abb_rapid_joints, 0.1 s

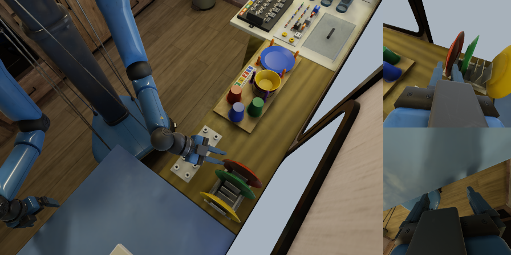R joints 34 7 107 0 -113 -34, 399 -432 806, 0 0 -100, 0 -100 0, 94. L joints -19 20 83 -54 -70 50, 680 188 898, 68 58 -46, 55 -81 -20, 24. Torso joints 630. Base. Camera 801 -14 1671, -33 23 -91, 64 77 -3
T_ROB_R: MoveAbsJ [34.1,6.7,106.7,0.0,-113.4,-34.1], vmax, fine, tool0;
T_ROB_R: g_MoveTo 94.0;
T_ROB_L: MoveAbsJ [-19.2,19.8,83.2,-54.4,-70.4,50.1], vmax, fine, tool0;
T_ROB_L: g_MoveTo 24.0;
Set_torso [629.6];
Set_base [0.0,0.0,0.0];

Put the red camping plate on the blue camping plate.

T_ROB_R: MoveAbsJ [34.1,6.7,106.8,0.0,-113.4,-34.1], vmax, fine, tool0;
T_ROB_L: MoveAbsJ [-17.7,20.8,80.5,-54.3,-68.2,50.7], vmax, fine, tool0;
Set_base [0.0,-0.1,0.0];
